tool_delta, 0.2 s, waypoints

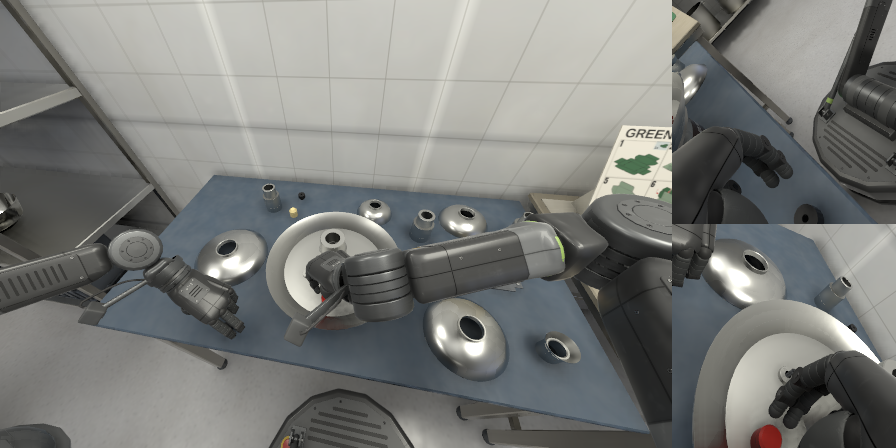R -30 434 202, 0 100 0, -58 0 81, 24, tips 15 28 124, 24 67 125, 6 67 125, -10 43 56, -22 42 51. L -265 503 170, 0 100 0, -91 0 42, 59, tips 15 -10 124, 23 -84 125, 6 -84 125, -10 -41 66, -21 -39 59. Base. Head 10 39. Camera 553, -2 74 67, 100 2 0

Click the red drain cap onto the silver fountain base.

R499501493500500500503t500498500i500501500m500501500r500500504l501498505 L500500500500500500501t500500500i500500500m500500500r500500500l501501499
